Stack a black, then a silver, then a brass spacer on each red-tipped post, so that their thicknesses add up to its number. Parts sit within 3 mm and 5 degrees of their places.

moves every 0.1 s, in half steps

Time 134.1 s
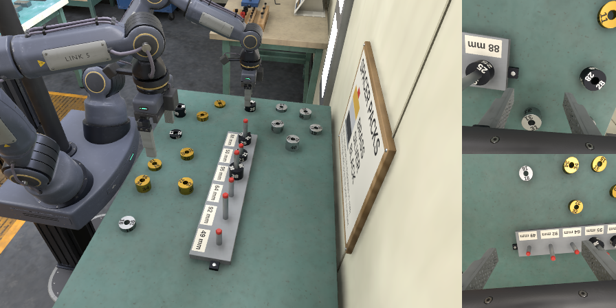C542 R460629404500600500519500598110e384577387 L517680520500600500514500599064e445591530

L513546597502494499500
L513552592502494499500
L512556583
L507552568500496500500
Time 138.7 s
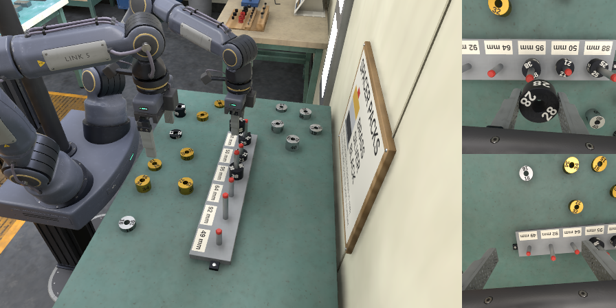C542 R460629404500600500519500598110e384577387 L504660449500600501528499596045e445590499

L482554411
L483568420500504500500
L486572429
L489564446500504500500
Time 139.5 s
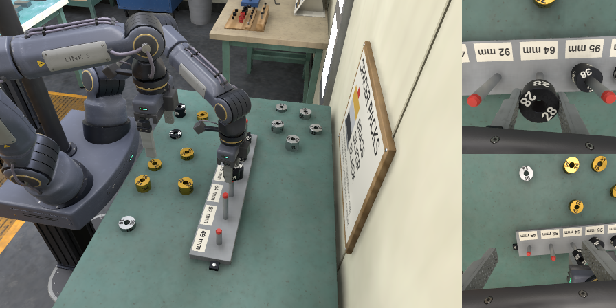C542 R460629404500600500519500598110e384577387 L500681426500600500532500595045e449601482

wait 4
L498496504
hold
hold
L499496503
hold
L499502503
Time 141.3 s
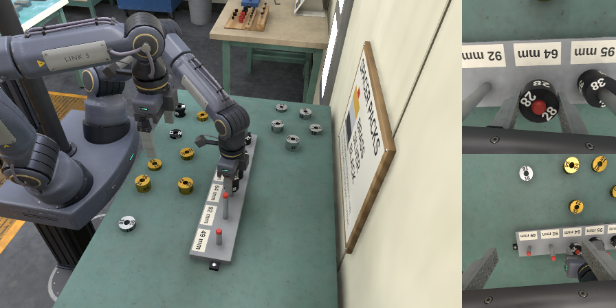C542 R460629404500600500519500598110e384577387 L500695427500600500532500595045e452604481

L498550501
L498536501
L499522503
L499510503500500500518
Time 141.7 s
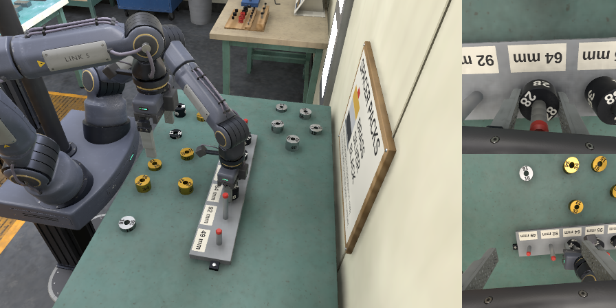C542 R460629404500600500519500598110e384577387 L500702427500600500532500595045e454608479

hold
hold
L498498501
hold
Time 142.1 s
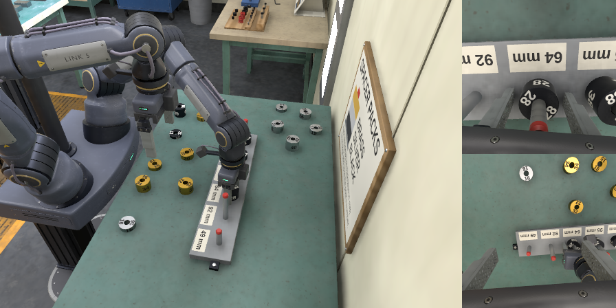C542 R460629404500600500519500598110e384577387 L501702427500600500532500595063e454608479

hold
hold
hold
R489506490 L498478504
R479514473 L498456504
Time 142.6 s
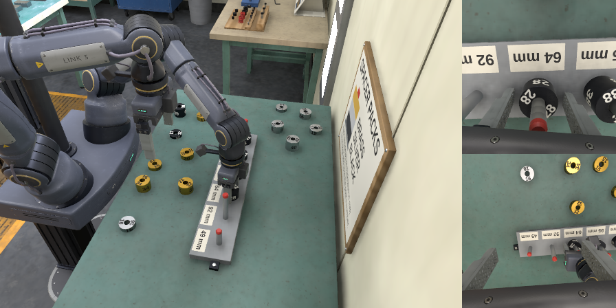C542 R460630403500600500519500598110e383577387 L500701427500600500532500595063e454608479

R466524450 L498426504
R457534435 L495404508
R449538425 L490392518500498500500
R448540424 L484400532
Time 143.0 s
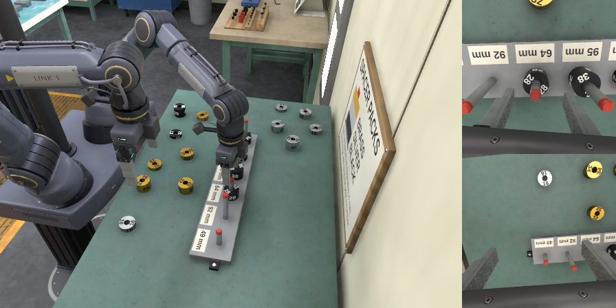C542 R451637389500600500519500598110e373576386 L499681429500600500531500595063e449600484

R447540422 L478422553500498500500
R447540422 L471448568499496498500
R447540422 L462484585500494500500
R446540420 L456510595500494500500
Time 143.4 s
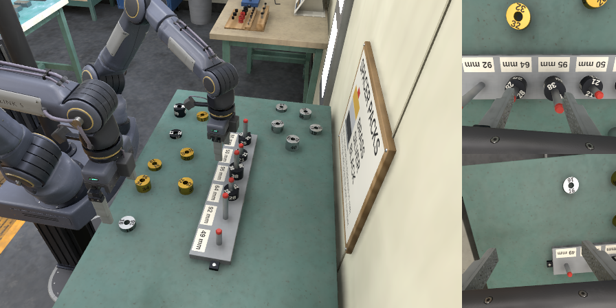C542 R440646372500600501519499598110e365576388 L493673444501600500528500596063e442589496

R449540421 L456526598500494500500
R449538421 L456528598499494498500
R447538422 L455528601500492500500
R449534425 L453526602500492500500
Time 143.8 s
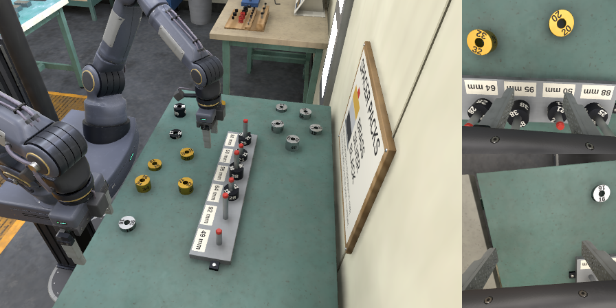C542 R429655355500600501519499598110e362576389 L484679464502600499523500597063e434582510

R459528438 L454524599502492499500
R467520452 L453524602501492497500
R480510474 L453522602499492498500
L453520602500492500500
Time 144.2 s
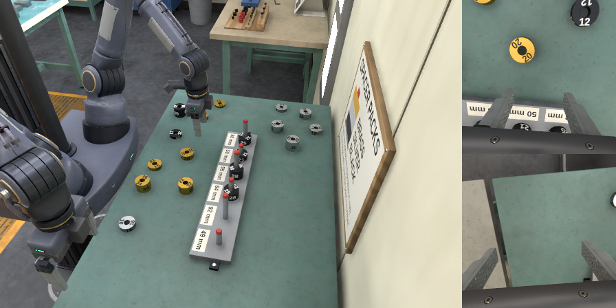C542 R424659346500600501519499598110e363576389 L474684485503600499518500598063e425578523

L453520602500492500500
L453520602502492499500
L453520602502492499500
L453520602500492500500
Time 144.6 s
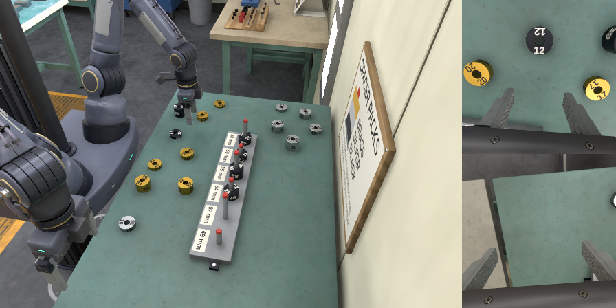C542 R424659347500600500519500598110e363576389 L465688506504600499512500599063e415576533

L454520599499494498500
L454520599501494497500
L453520602502494499500
L456518595502494499500
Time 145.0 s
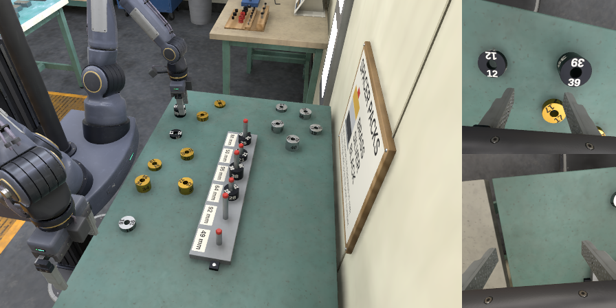C542 R424658347500600500519500598110e363576389 L456693526505600499508500600063e404576541

L463516582500494500500
L471512561
L484506532
hold
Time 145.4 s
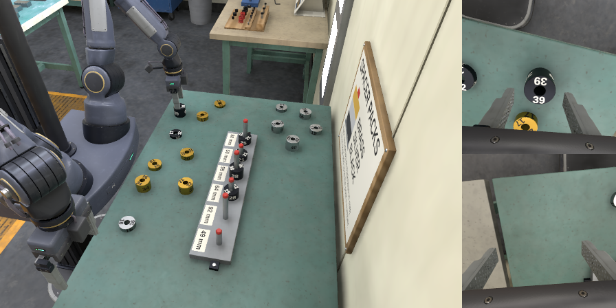C542 R424658347500600500519500598110e363576389 L451695536505600499506501600063e398576543

hold
hold
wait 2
L500500500
R498498501
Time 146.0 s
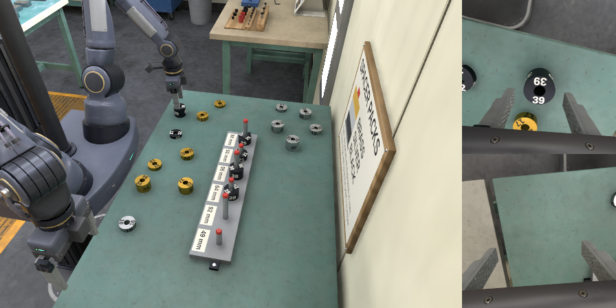C542 R424658347500600500519500598110e363576389 L451695537505600499506500600063e398576543

hold
hold
L498522501
L498542501502500499492
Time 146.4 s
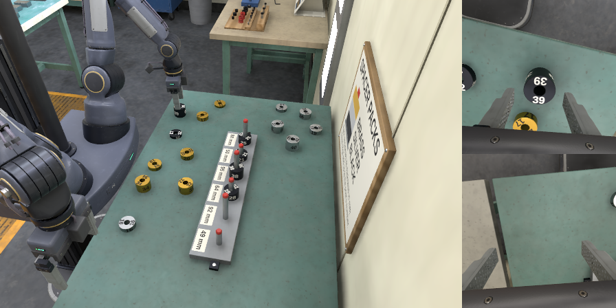C542 R424658347500600500519500598110e363576389 L451697537505600499506500600063e400576542

L498544501
L500532500
L498516501
hold
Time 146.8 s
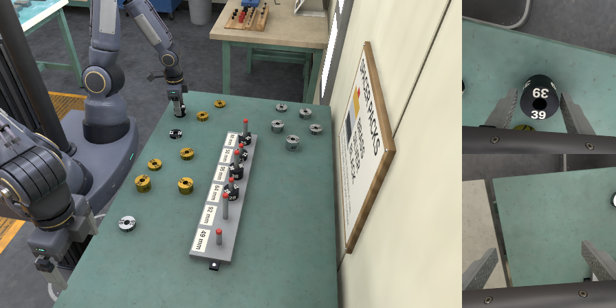C542 R424658347500600500519500598110e363576389 L451704537505600500506500600055e410577540

L498500501
L498500501500500500469
hold
hold
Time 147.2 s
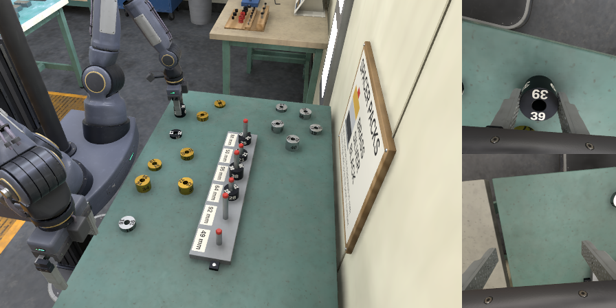C542 R424658347500600500519500598110e363576389 L451704537505600500506500600046e410577540

hold
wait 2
L501480495
L504460486
L514440464
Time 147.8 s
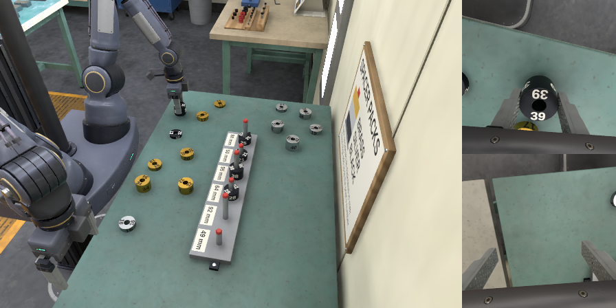C542 R424658347500600500519500598110e363576389 L451700535505600500506499600046e405576541

L520430439499502498500
L526432422499504498500
L529440411498506501500
L534448404498506501500
